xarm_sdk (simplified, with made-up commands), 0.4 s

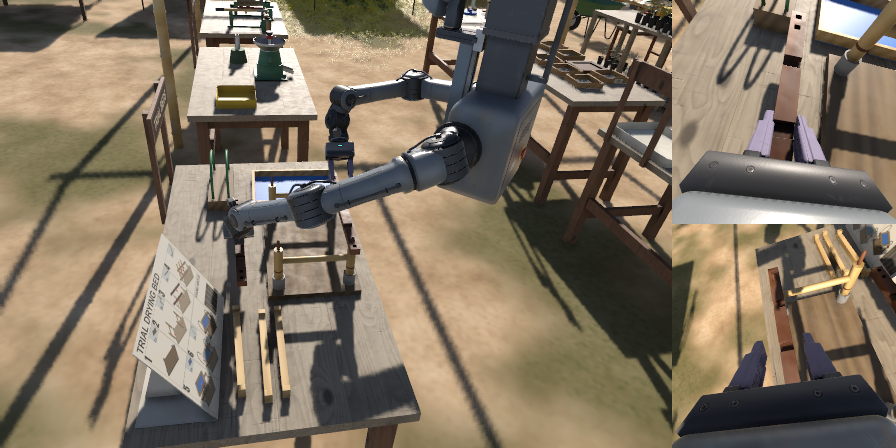R 423 47 281, -46 55 -70, 78 62 -3, 52. L 670 295 90, 48 -52 -71, -73 -68 0, 30. Base. Camera -241 1273 1079, 39 -72 -58, -85 -52 6
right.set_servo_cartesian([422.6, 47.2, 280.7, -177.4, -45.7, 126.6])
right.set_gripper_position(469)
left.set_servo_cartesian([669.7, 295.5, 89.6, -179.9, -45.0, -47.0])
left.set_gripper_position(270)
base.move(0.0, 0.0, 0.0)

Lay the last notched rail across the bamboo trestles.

right.set_servo_cartesian([422.7, 47.4, 280.7, -177.4, -45.7, 126.6])
left.set_servo_cartesian([641.5, 271.5, 176.4, -180.0, -45.7, -48.3])
left.set_gripper_position(0)
base.move(0.0, -0.2, 0.0)
